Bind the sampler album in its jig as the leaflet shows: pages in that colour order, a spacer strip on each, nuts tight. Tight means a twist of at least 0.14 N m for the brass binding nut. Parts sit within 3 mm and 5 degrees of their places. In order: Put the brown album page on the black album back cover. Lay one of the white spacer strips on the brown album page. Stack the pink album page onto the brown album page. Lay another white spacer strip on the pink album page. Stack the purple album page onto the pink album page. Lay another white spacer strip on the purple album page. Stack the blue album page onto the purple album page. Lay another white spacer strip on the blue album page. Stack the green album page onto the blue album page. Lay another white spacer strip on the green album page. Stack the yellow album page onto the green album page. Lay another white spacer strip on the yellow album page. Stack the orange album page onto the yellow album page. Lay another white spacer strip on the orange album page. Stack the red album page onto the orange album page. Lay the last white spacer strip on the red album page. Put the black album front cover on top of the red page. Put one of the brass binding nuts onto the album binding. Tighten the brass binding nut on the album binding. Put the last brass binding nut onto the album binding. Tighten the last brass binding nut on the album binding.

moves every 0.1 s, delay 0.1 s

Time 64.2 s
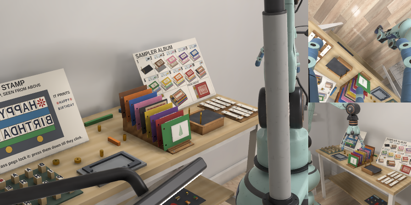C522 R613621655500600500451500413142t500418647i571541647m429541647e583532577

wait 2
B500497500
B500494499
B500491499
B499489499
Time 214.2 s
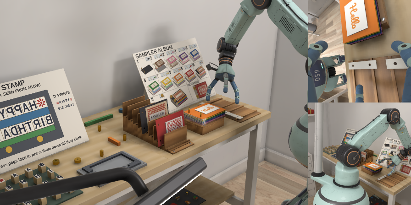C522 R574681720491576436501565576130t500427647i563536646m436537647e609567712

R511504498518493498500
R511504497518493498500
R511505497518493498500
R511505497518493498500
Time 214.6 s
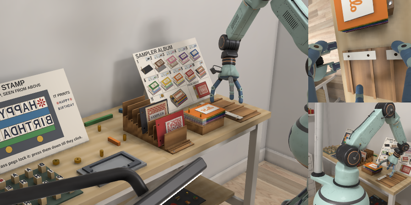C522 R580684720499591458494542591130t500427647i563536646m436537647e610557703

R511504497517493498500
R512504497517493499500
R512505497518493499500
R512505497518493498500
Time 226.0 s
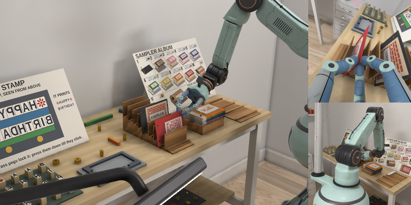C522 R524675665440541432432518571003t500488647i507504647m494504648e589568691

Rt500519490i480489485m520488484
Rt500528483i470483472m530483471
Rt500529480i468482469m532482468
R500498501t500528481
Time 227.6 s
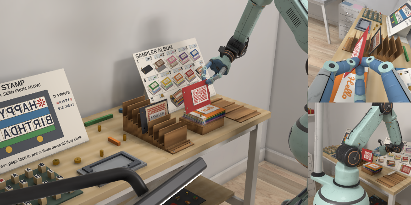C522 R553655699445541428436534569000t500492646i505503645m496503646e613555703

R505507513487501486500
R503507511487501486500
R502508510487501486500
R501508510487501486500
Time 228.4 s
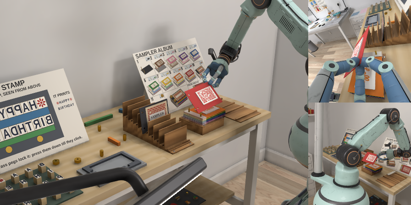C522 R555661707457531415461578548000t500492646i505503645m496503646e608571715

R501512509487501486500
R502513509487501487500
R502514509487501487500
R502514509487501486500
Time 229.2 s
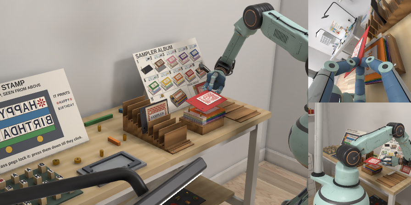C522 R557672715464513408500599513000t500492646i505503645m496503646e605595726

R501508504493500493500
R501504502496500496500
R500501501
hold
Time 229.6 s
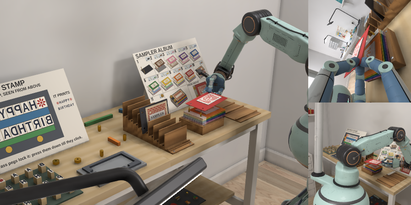C522 R557675716465509407508599506000t500492646i505503645m496503646e605600728

hold
R498502499499501500500
R497504497499501499500
R497506497
R498507498
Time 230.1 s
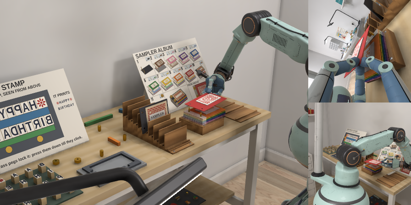C522 R556676715464508407509599506000t500492646i505503645m496503646e604601727

R499507499
R499506500500501500500
R499507500
R500507500
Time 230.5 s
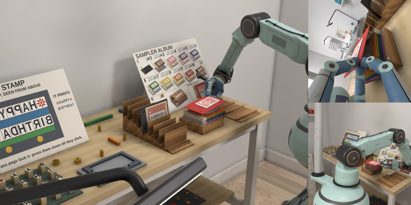C522 R556679715463508407509599505000t500492646i505503645m496503646e603603728

R500504500
R500501500
hold
hold
hold
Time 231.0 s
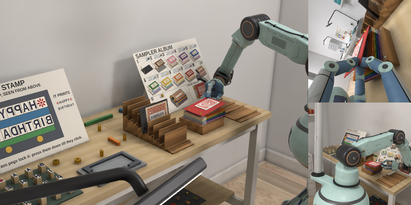C522 R556680715463508407509599505000t500492646i505503645m496503646e603604728

R500501500501500498500
R500502500502500497500t500521487i475485479m525485478
Rt500507496i491495494m509494494
R500501499t500499500i501501500m499500500
Rt500497500i502501500m498501500
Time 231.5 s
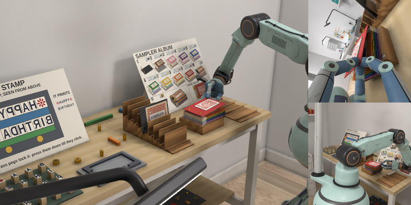C522 R556681715463511408511599507000t500491646i506504646m495504646e603603728

Rt500496500i504502500m496502500
Rt500491500i507504500m491504500
Rm491504500
Rt500496500
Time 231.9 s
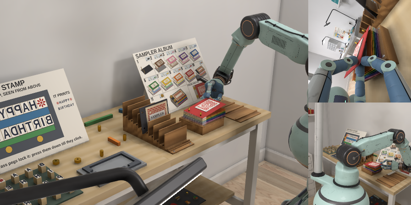C522 R556681715464511408511599507016t500482646i513508646m488508646e603603728

Ri503501501
hold
Rt500501500
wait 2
R502500506
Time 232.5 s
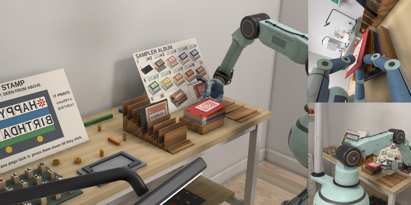C522 R556681715463511408511599507020t500482646i515509647m485510646e603603728

R505499513501499500500t500493500i506504500m494503500
R507496517503498500500t500481500i516510500m484509500
R508492518506498499500t500471500i525515500m475514500
R507488516511496499500t500466500i531518500m469518500
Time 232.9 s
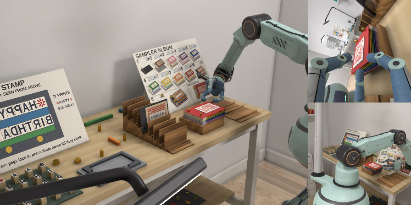C522 R559679722466516407512599512053t500464647i529517647m471517647e606603729

R506487513515494499500t500464500i534519500m467519500
R504491511517493499500t500476500i525514499m475514500
R503496509518493499500t500486499
R503500508518493499500
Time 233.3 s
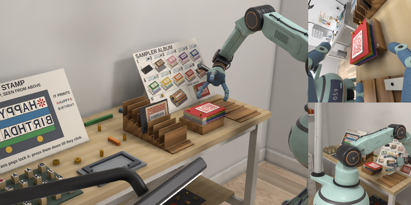C522 R561676727475539411511592537126t500429647i562535647m438536647e607592726

R503502508517493498500t500497500
R502504508518493498500
R501505507518493499500
R502505507518493499500
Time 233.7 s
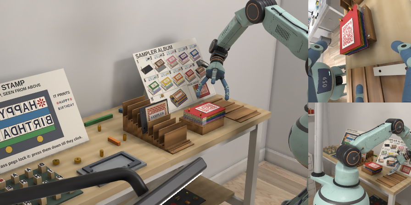C522 R562679730485561423507579561130t500426647i563536646m437536647e606583722

R502505507518493498500
R502504507518493498500
R502504507518493498500
R502505507518493498500
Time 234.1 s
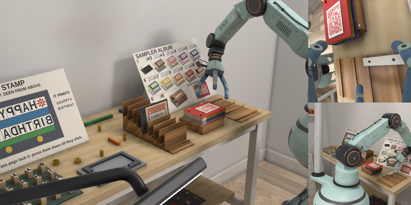C522 R564681734494580441501560580130t500426647i563536646m437536647e605575716

R502506506517492499500
R502505506517493499500
R502505507518493498500
R502505507518493498500
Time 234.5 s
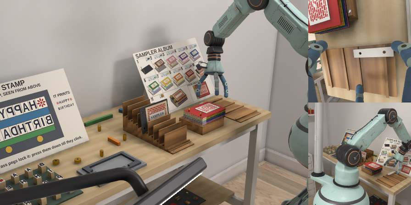C522 R565684738501593463493537593131t500426647i563536646m437536647e604568709

R502506506518493499500
R503506506518493499500
R503505506518493498500
R502505506516494498500
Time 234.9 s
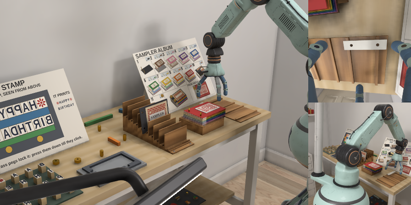C522 R566687742506600493481508598131t500426647i563536646m437536647e603562702

R501504504513495499500
R501503503509497500500
R500502502506498500500
hold
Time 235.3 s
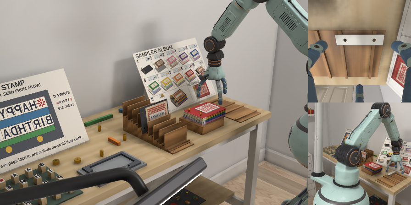C522 R567689744506600505477496597131t500426647i563536646m437536647e603560699

hold
hold
R501511500
R502522500
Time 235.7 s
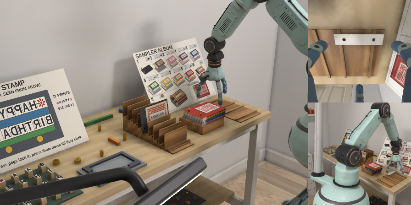C522 R567692743507600505477496597131t500426647i563536646m437536647e602561700

R501521500
R500514500t500507500i495497500m503498500
R500507499
R499502499i495497500m503498500
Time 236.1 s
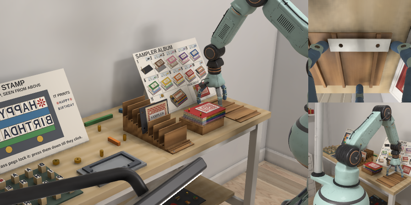C522 R567697743507600505477497597123t500430647i560534646m439535647e600565702

R499501499m503498499
Rt500499500m501500500
Rt500501501i495496501m503499501
Rm502499501
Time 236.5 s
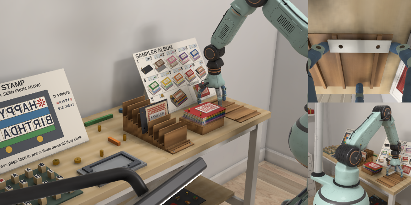C522 R567697743507600505477497597119t500431647i558534646m442534647e600565702

R500499500t500504501i494496501m504497501
R500494500i495496501m503498500
R499486499
R497471496i497495501
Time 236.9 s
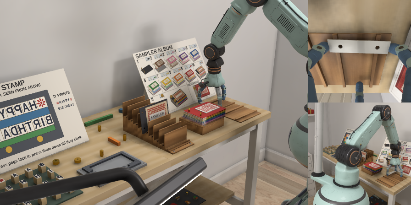C522 R567694743506600505477496597116t500431647i556534647m445531648e601563701

R494459492
R490460481
R487468470
R485480460
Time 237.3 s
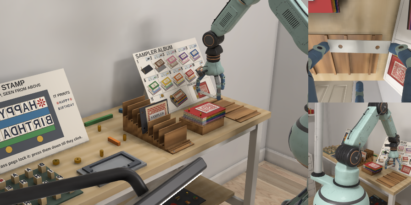C522 R562677733506600506477496597116t500431647i557534647m446531648e605553691

R484491455
R484497453
R484498453
R484499453
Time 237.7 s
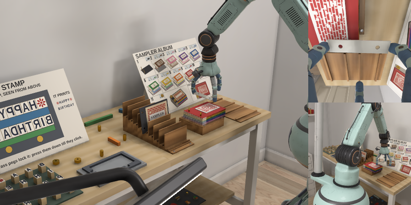C522 R554675712507600506477495597116t500431647i557534647m446531648e603549681

R484499454499499500500i497494500
R486498458
R488498465
R492499476
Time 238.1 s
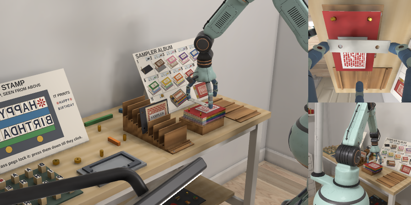C522 R549674696507600506476496597116t500431647i557533646m446531648e601548673

R495500486
Rt500503500i497496501m499501500
hold
R500500500t500502500i497497501m498501500
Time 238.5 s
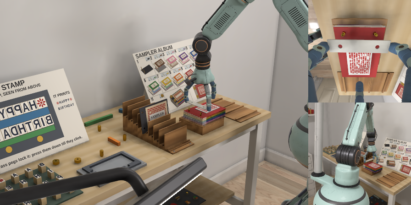C522 R548674692507600506476496597117t500430647i558533647m444532648e600548672

Rt500503501i496496501m499500500
Rt500504501i495495501m501499500
R497504498
R494507496
R494507495500499500500
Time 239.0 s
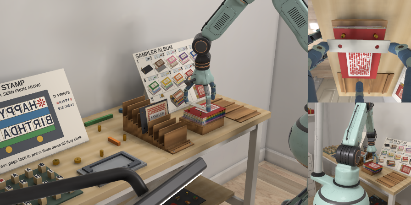C522 R546676691507600506476496597116t500430647i557533647m445531648e599549672

R496507496
R498506498
R498504499
R499504500
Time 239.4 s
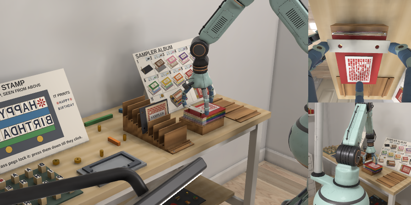C522 R545679690507600506475496597116t500430647i557533647m445531648e597550672

R500504500
hold
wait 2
R500501500
R500503500
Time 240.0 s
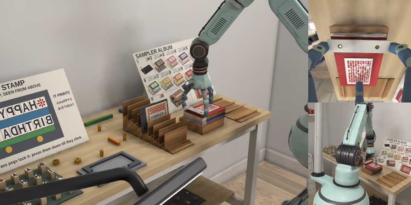C522 R545680690507600506475496597116t500430647i557533647m445531648e596551672

R500506500
R500507500t500503500i497496500
R500505500t500501500i499499500
Rt500499500i501501500m499501500
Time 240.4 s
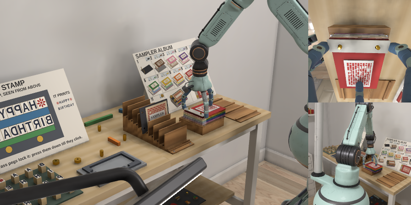C522 R545682690507600505475496597116t500430647i557533647m445531648e595552673

Rt500497500i503502500m497502500
Rt500495500i505502500m495503500
Ri505503500m492505499
Rt500499500
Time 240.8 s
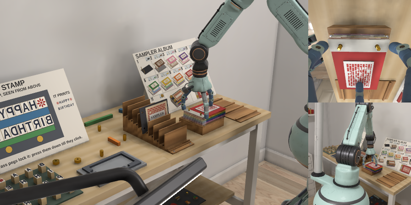C522 R545682690507600506475496597125t500426647i561535647m442533648e595552672

R500500501499500499500i502501500
hold
R500500500500500500500t500501500
hold
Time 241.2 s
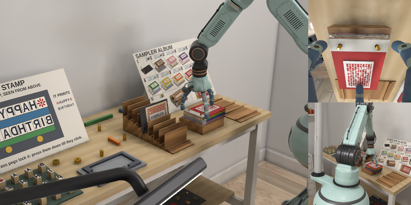C522 R545682691508600505475497597131t500426647i564537647m437537647e595552673

hold
hold
R499486502499499502500
R498473503497498504500
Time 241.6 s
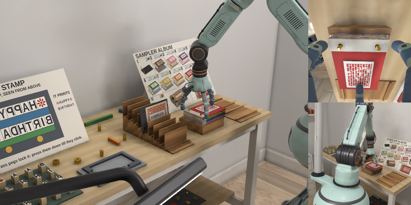C522 R545682690507600505475497597131t500427647i564537647m437537647e596551673

R495475501493497508500
R489485499490496512500t500506500i495497500m505497500
R485491500489495513500t500512500i489494500m510494500
R485494500489495514500t500511500i489494500m510494500
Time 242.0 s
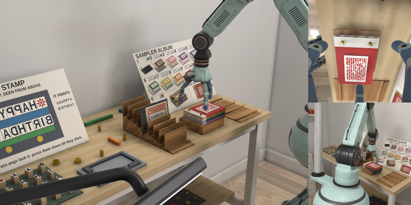C522 R541672690493600493470504595124t500430647i561535647m440535647e603547674

R485495499490495514500t500508500i490494500m510494500
R485495499490495514500t500504500i489494500m510494500
R485496499489495514500t500504500i489494500m510494500
R485496499489495514500t500506500i489494500m510494500
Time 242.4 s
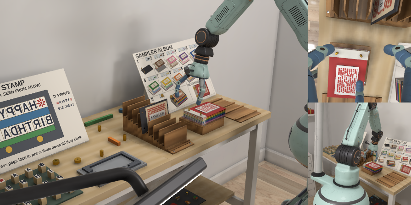C522 R534670690474594477461512591097t500440647i547527647m452527647e604547679

R485496499489495514500t500508500i490494500m510494500
R484496499489495514500t500509500i490494500m510494500
R484496498489495514500t500509500i490494500m510494500
R485497498489495514500t500511500i490494500m511494500
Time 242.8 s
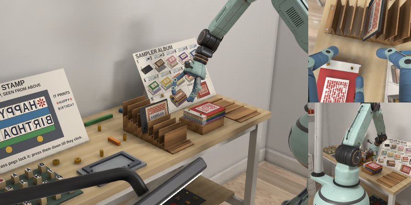C522 R527668688458581460452517586072t500450647i535520647m464520647e602551684

R485497499489495515500t500512500i490494500m511494500
R484496499489495515500t500512500i490494500m511494500
R484496499489495514500t500512500i489494500m511494500
R485497498489495514500t500512500i490494500m510494500
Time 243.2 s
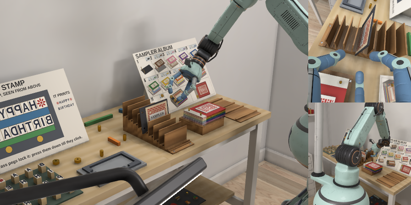C522 R518665687445561442440519578040t500466647i522513647m478513647e597559691

R486497499490496513500t500512500i495497500m505497500
R488497499492496511500t500512500i497498500m503498500
R492499499495497508500t500507497i490494495m510494495
R496500499497499504500t500504500i499499500m501499500
